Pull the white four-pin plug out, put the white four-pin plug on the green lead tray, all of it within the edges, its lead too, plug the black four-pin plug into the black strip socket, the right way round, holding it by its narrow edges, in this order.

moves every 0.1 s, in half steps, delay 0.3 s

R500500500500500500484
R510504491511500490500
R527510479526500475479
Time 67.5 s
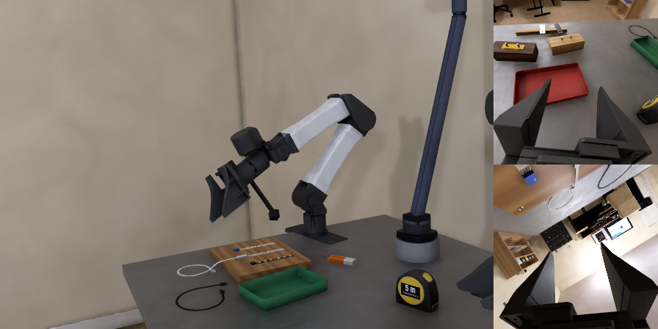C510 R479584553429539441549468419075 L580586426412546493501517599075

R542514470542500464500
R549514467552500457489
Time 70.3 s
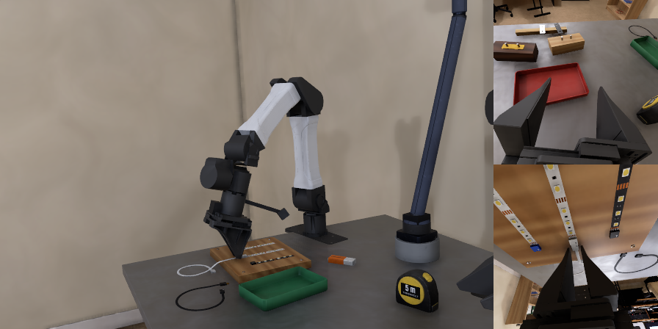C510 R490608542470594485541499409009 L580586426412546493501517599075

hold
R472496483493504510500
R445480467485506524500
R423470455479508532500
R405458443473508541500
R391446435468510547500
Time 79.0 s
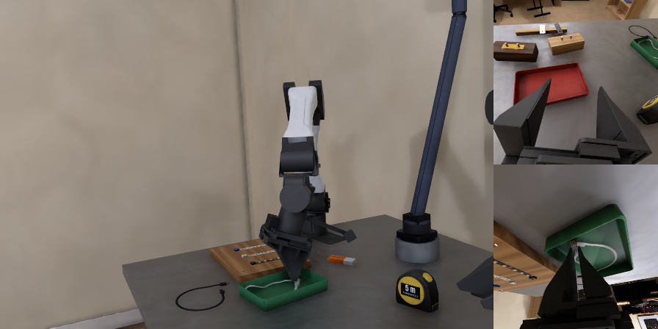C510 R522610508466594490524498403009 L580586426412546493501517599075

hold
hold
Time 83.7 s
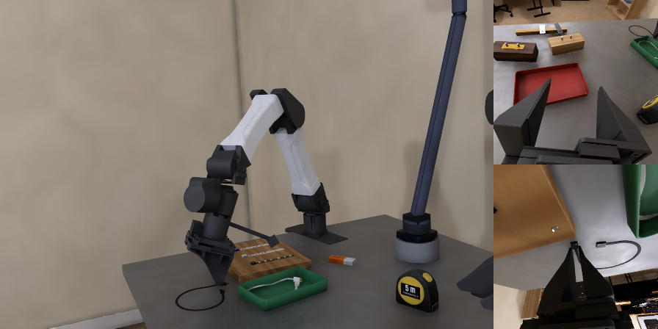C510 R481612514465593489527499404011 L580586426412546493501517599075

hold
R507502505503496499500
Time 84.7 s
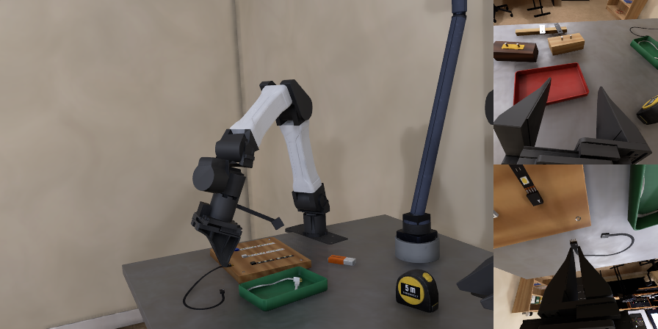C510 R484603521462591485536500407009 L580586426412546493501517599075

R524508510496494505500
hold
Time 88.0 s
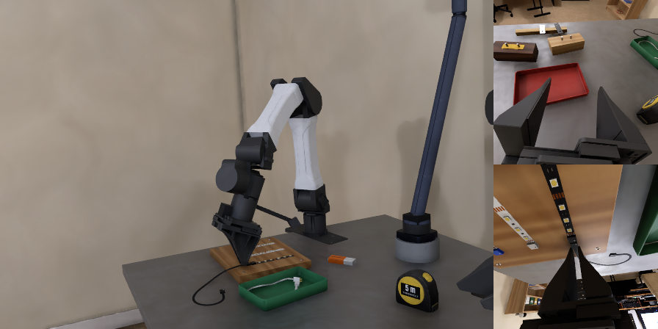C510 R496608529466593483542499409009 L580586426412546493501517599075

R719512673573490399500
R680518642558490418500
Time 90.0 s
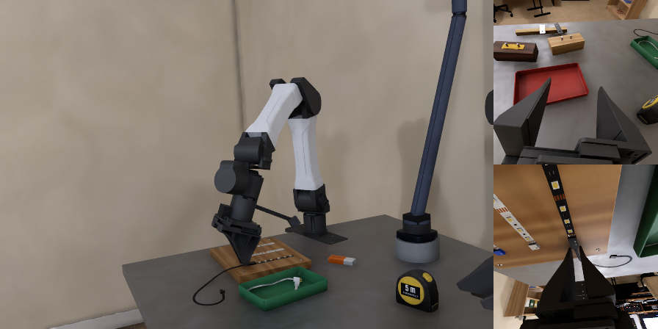C510 R495607529466593484541500409023 L580586426412546493501517599075

R498466499
R503436499498498499515
R509406500
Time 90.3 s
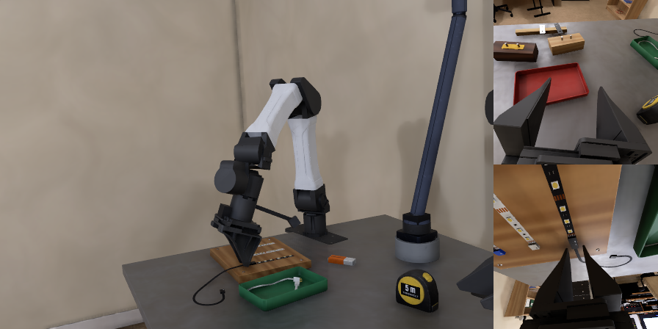C510 R495607529466593484541500409023 L580586426412546493501517599075

R511400500496500500516
R511418500
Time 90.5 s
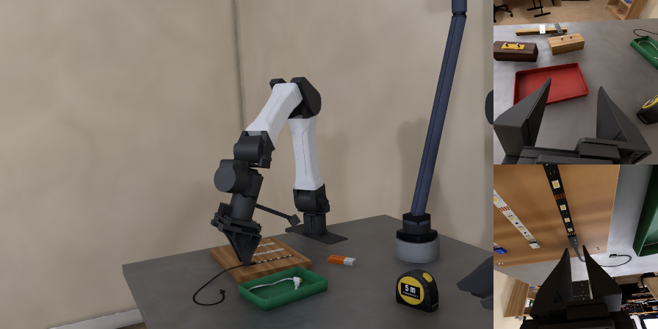C510 R495606529466593485541500409023 L580586426412546493501517599075

R511446500
hold
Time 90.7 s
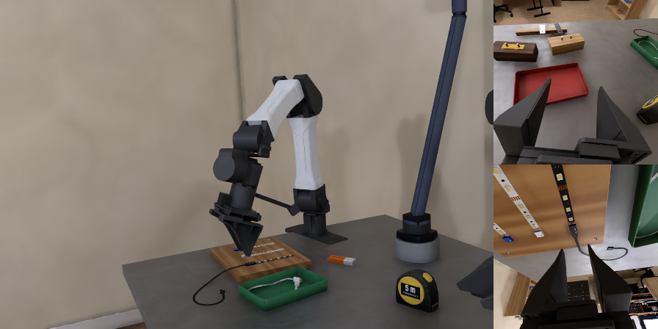C510 R496598529467593485542500409038 L580586426412546493501517599075

hold
R502490495497500501500
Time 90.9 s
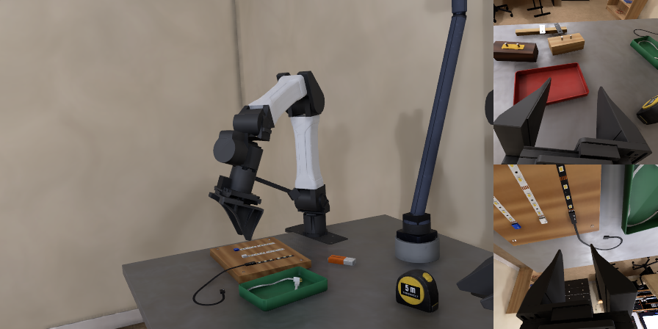C510 R496590530466593484541499409045 L580586426412546493501517599075

hold
R502490496
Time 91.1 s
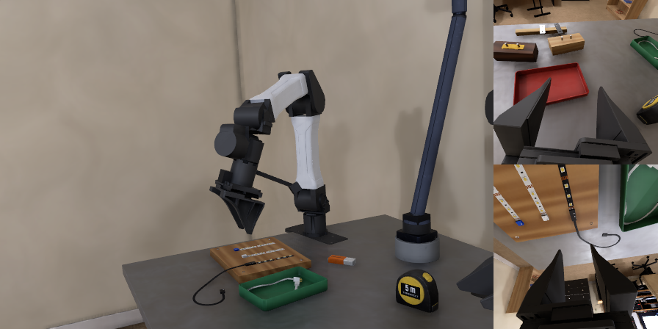C510 R497588530467593484541499409045 L580586426412546493501517599075

hold
hold
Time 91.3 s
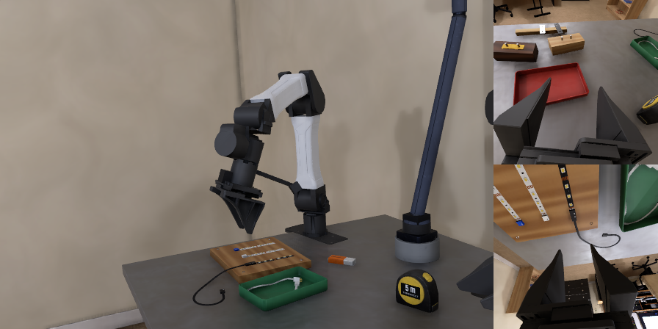C510 R497588530467593484542499409045 L580586426412546493501517599075

hold
hold
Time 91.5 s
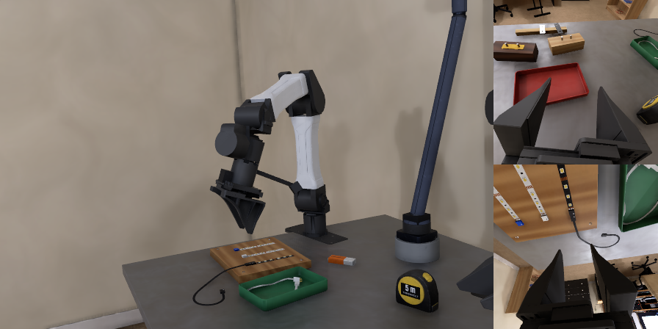C510 R497588530467593484542499409045 L580586426412546493501517599075

hold
hold
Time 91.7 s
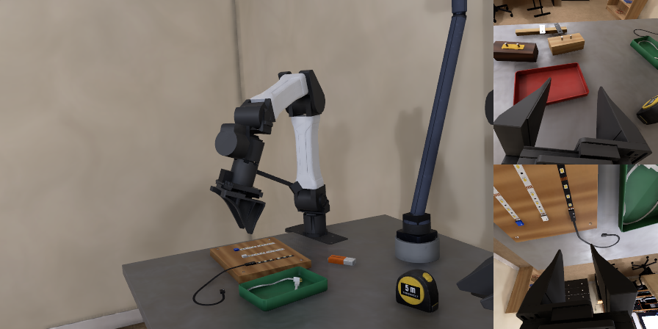C510 R497588530467593484542499409045 L580586426412546493501517599075

hold
hold
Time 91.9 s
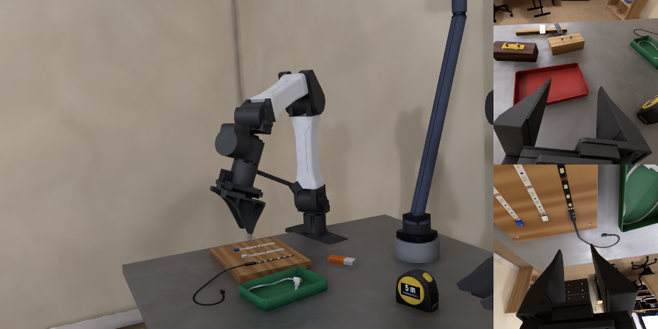C510 R497588530467593484542499409045 L580586426412546493501517599075

hold
hold
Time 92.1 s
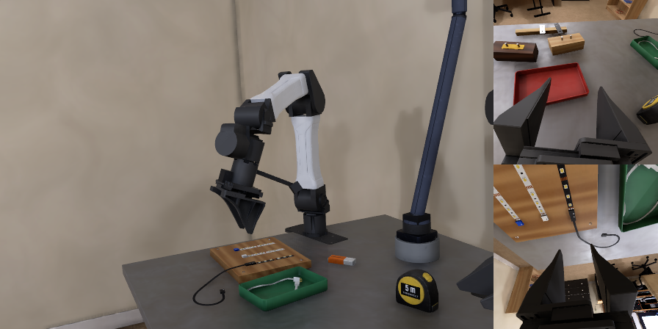C510 R497588530467593484542499409045 L580586426412546493501517599075

done
